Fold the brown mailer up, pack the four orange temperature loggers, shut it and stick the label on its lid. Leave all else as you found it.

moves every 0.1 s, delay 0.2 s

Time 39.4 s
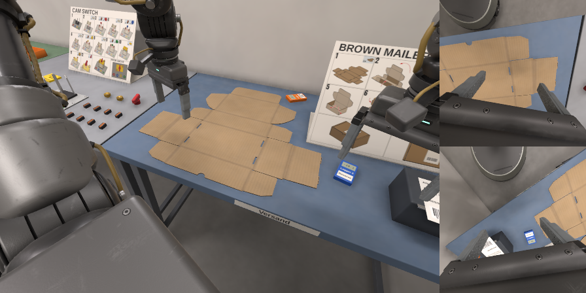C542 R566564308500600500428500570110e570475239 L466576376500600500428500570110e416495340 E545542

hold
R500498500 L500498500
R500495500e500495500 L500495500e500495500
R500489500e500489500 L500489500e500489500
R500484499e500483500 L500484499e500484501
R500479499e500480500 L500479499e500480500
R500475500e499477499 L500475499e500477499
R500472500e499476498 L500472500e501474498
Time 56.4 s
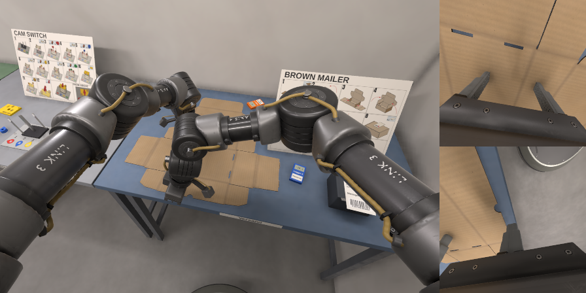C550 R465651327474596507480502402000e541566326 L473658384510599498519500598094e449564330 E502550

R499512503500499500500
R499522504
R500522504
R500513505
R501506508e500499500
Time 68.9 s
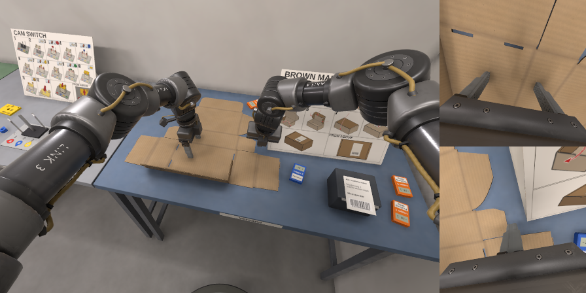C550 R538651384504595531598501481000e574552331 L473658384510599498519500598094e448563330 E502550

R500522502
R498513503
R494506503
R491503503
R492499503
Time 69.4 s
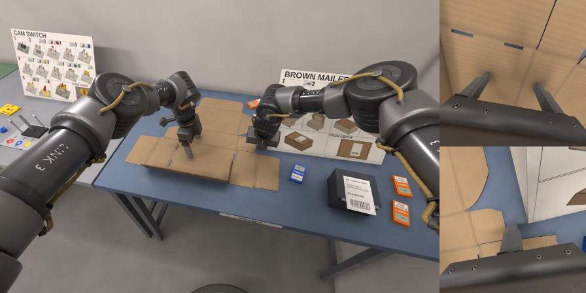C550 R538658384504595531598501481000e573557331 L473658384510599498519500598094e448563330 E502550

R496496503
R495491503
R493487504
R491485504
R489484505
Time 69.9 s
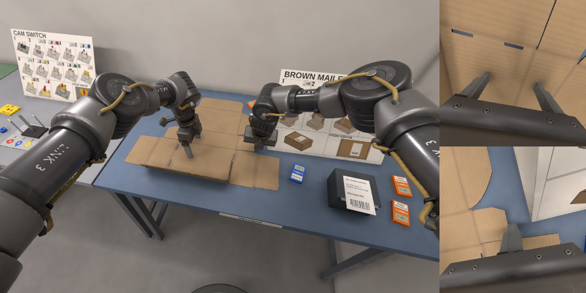C550 R535655384505595531598501481000e571555331 L473658384510599498519500598094e448563330 E502550

R486485505
R487486505
R498492502
R510502499
R517520498
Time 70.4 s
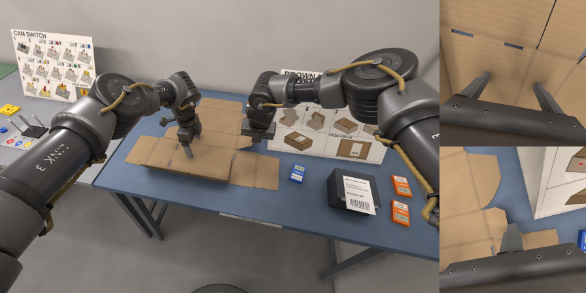C550 R532647385505595531598501481000e569550331 L473658385510599498519500598094e448563330 E502550

R515533499
R507531500500500502500
R499518502
R493507504500500503500
R490502504501500505500
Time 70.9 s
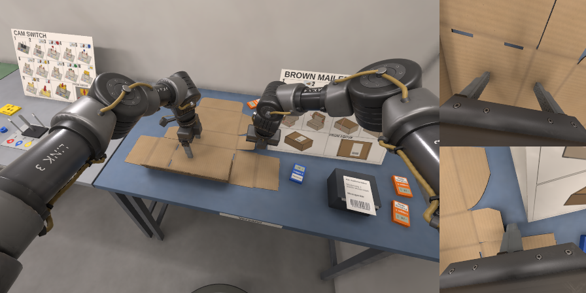C550 R538657384503595531598503481000e574557331 L473658384510599498519500598094e448563330 E502550

R492498504502500510500e518498498
R495494503503500514500e532496495
R495490503503500517500e538497493
R493487503503500517500
R490483504502500513500
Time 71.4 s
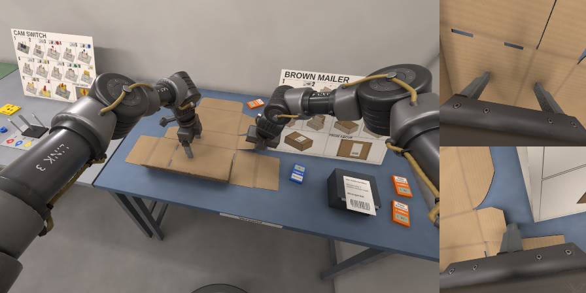C550 R534656385488593534597519482000e585557329 L473658384510599498519500598094e449564330 E502550

R485481507502500509500
R477481517501500505500
R470485526
R461493525499500497500
R457503517499500494500
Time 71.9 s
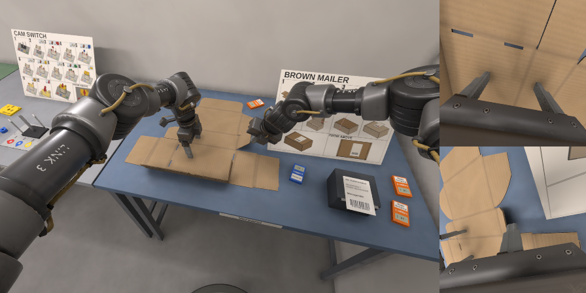C550 R527647389472589537592536482000e586555329 L473658385510599498519500598094e448564330 E502550

R456514512498500492500
R462522509498500492500
R471525507498500492500
R481523505499500493500
R490516504
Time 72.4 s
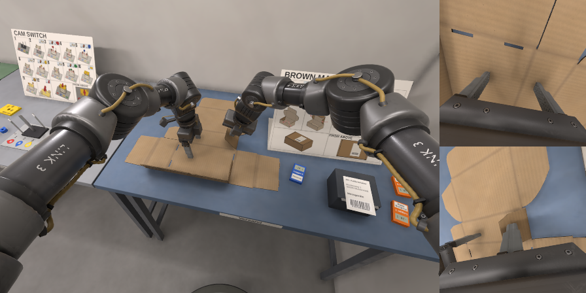C550 R509649395480592535595527482000e561559331 L473658384510599498519500598094e449564330 E502550

hold
R500503502
hold
hold
R509487500 L499505499
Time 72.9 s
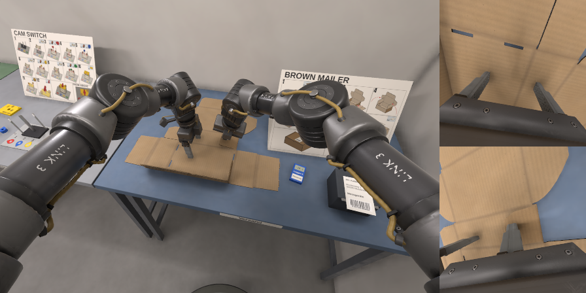C550 R504655395486593534596521482000e548564328 L473658384510599498519500598094e448564330 E502550

R517471499499500499500 L499496499
R521456498499500498500 L499484499
R517453494498502497540e518459505 L498472497501500500481
R508466484496511501540 L486466485e455472504
R499486474492521506540 L473467472502500499500
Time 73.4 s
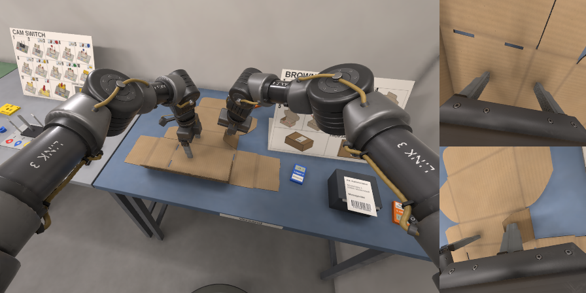C550 R510643394488593533596519481000e558551329 L473654383510599498519500598094e444557330 E502550

R493504472489530510540 L465469465503500497500
R491511475487536511540 L463472462503499496500
R491515477487539511540 L465477457503499497500
R489512478487539510529 L467482453504499497500
R486511477487539509500 L466490451504499497500
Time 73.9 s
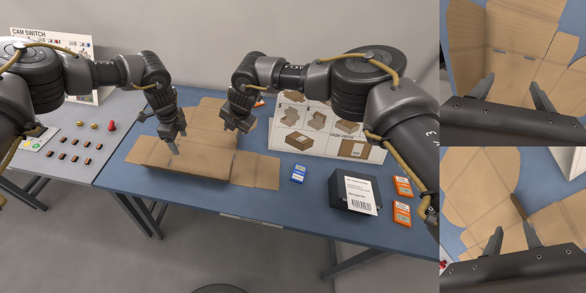C550 R510638383489596524579523444049e562551330 L462639370513599503518495598075e414546328 E502550

R483510478487539507500 L464498451504499496500
R482509479486540506500 L461502453504499496500e443503465
R482509480486539505500 L458503456504499497500e445501461
R482514478489534503500 L458506459502499498500
R482521478492526501500 L463511463501500499500
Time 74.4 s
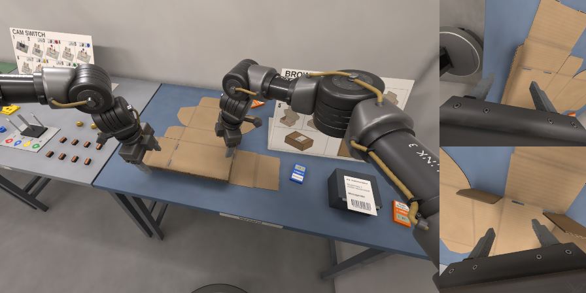C550 R502644371487599508513510401078e556562329 L442635344519597512516485598075e376544308 E502550

R488527484495515501500 L475510475
R495530494 L489505490
R500527500 L499501499499500500500
R501521501500500500500
R501513500
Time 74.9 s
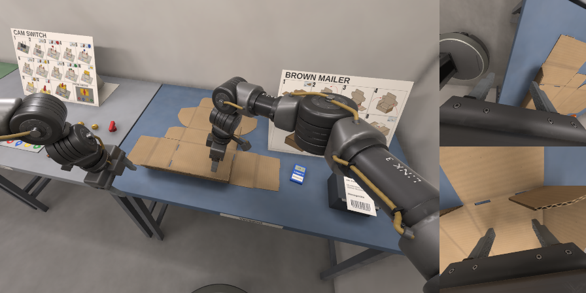C550 R496655364486599502482500402078e551570327 L430639332520597515515482597075e365548298 E502550

R501515500
hold
hold
hold
hold
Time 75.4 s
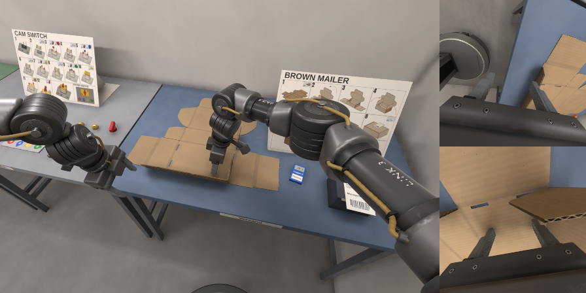C550 R496658365487599503482500402078e549572327 L430639332520597514515483597075e365548299 E502550

hold
hold
hold
L500502505
hold
L500502505
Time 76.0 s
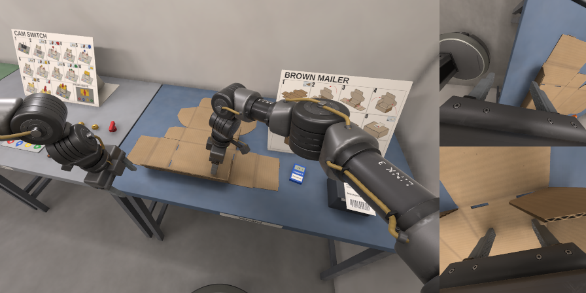C550 R496658365487599503482500402078e548572327 L429639332520597514515483597075e365548299 E502550

hold
hold
hold
L498523506
L497543510
L498549512
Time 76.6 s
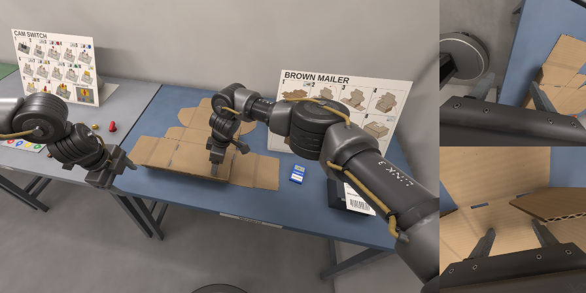C550 R496658365487599503482500402078e548572327 L429639333520597514515482597075e365550299 E502550

L501537515
L505518525500501500500e515508514
L509502537e518497518
L515494543e525494523
L521495539e527495523
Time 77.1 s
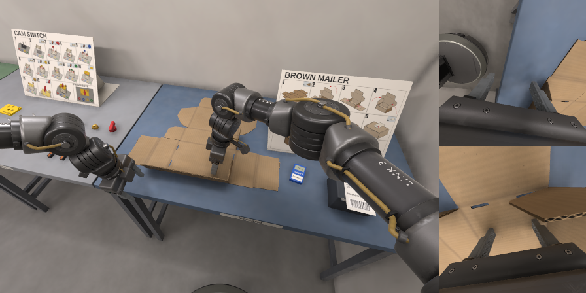C549 R496658365487599503482500402078e549572327 L430656341520597514516483597075e372557305 E502550

L531494530500500501500
L539493520501500503500
L543491507501500504500
L541493497501500504500
L534498493501500503500
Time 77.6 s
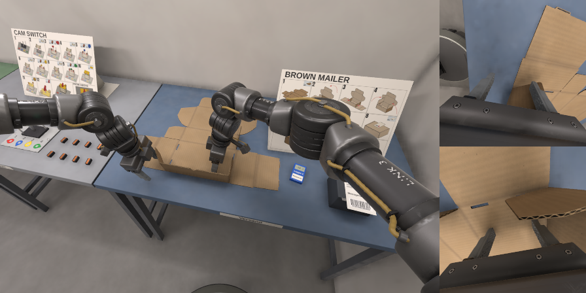C550 R496658365487599503482500402078e549572327 L442652355519597514516483597075e384556315 E502550

L527503493500500502460
L516504497500500501460
L506503500500500501460
L500502501500500500460
L499502501499500500460
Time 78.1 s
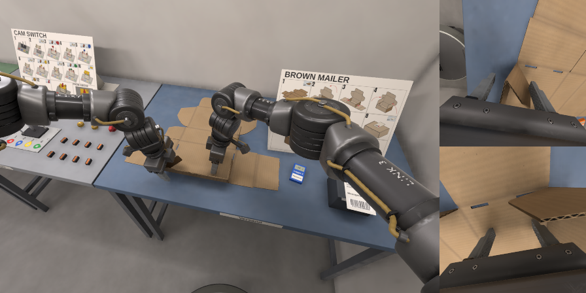C550 R495658365487599503482500402078e548572327 L457651353514598516517482597057e397556323 E502550

L499502502499500500490
L500502503499500500490
L500502503500500500493
L500502502500500500478
hold
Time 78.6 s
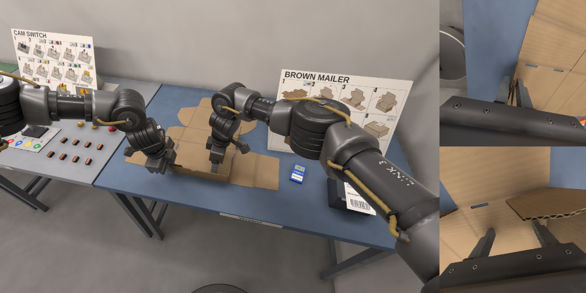C550 R496658365487599503482500402078e549572327 L457651352514598515517482597022e397556323 E502550

hold
R501515500
hold
hold
hold
hold
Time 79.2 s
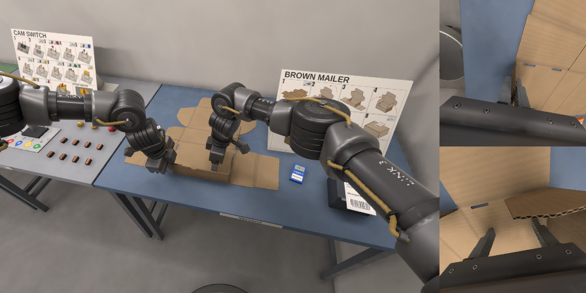C550 R495658365487599503482500402078e549572327 L458650353514598517516481597008e397556323 E502550

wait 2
L498502499497501500540
L498502499497501500540
L498502499498501500540
L499502500498500500540
L500502502499500500540
L501502503499500500536
hold
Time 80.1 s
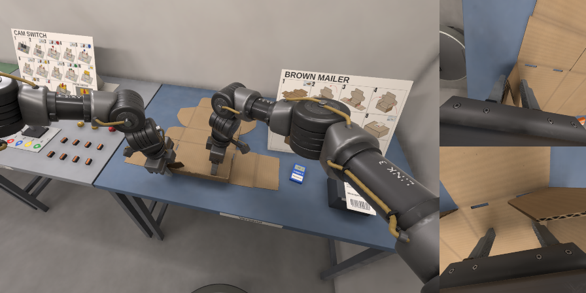C549 R496658365487599503482500402078e549572327 L457651352514598516517482597046e397556323 E502550

hold
hold
L501500508
L502497514
L502490518e508488504
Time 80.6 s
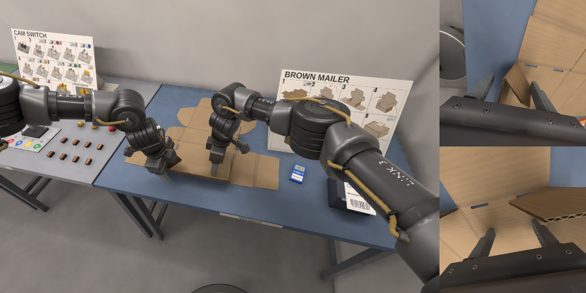C550 R496658365487599503482500402078e549572327 L457651353514598515517482597075e397556323 E502550

L500481517
L496468512
L492459507500502501460
L486463518502511503460
L482476533505522505460
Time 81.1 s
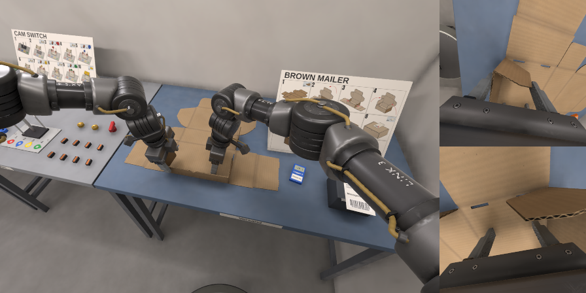C550 R495659365487599503482500402078e548572327 L457641358514598515517482597075e397547323 E502550

L481495543507533507500
L484509544509540509460e513495505
L486518543510543510460
L488521542510543511467
L488522543509543512500
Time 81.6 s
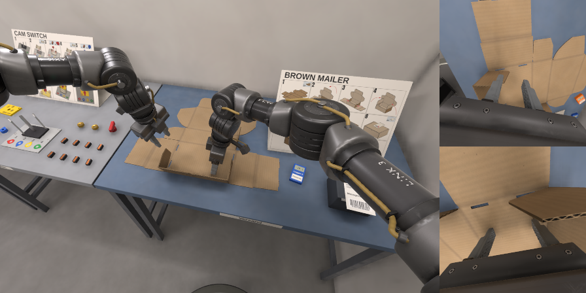C550 R496658365487599503482500402078e549572327 L448634375511597520563477574026e400541324 E502550

L487521543509543513500
L487519544509543513500e523516508
L487519543509541513500e521523508
L487524543507531510500e527533507
L487529541504520507500e537541505
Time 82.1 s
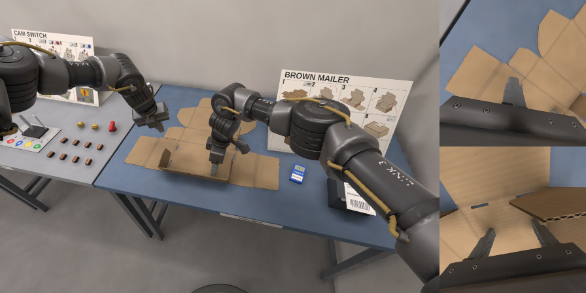C550 R495658365487599503482500402078e548572327 L441643395509596527599489507000e411548328 E502550

L492523529502510503500
L497512513
hold
hold
hold
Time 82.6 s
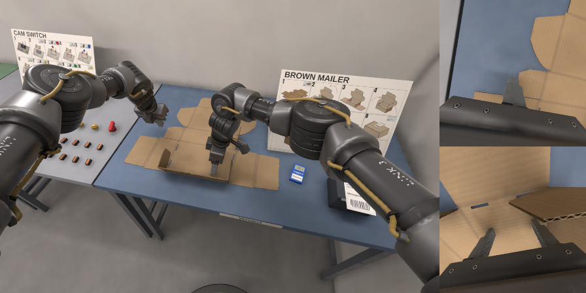C550 R495658365486599503482500402078e548572327 L437650408508595530598498481000e422560330 E502550

hold
hold
L501504502
L501505502
hold
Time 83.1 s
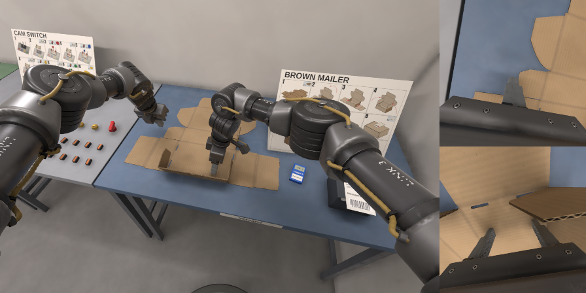C550 R495658365487599503482500402078e548572327 L437651408508595530598498481000e422560330 E502550

hold
hold
L500513503500500501500
L500523503
L501523503e513523498
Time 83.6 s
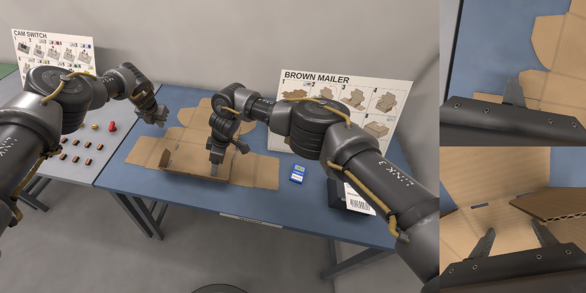C550 R496658365487599503482500402078e549572327 L437652408508595530598498481000e423561330 E502550

L501514503
L505507501
L508503500
L507500501
L504497502
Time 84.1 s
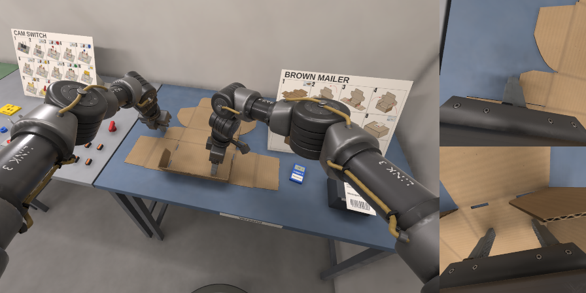C550 R496658365487599503482500402078e549572327 L438658408507595530598499481000e427567330 E502550

L505492501
L506488501
L509486500499500499500
L511486500
L513486499
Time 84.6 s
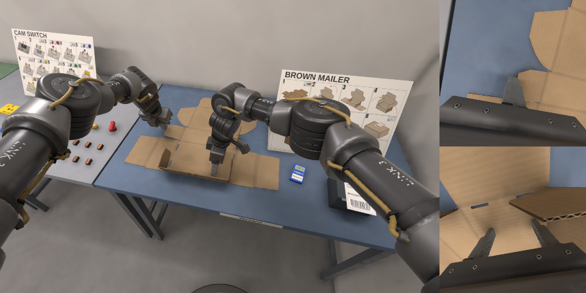C550 R496658365487599503482500402078e549572327 L440653408506595531598499482000e425562330 E502550

L510488500
L496493504
L484502506
L480520506
L486534505
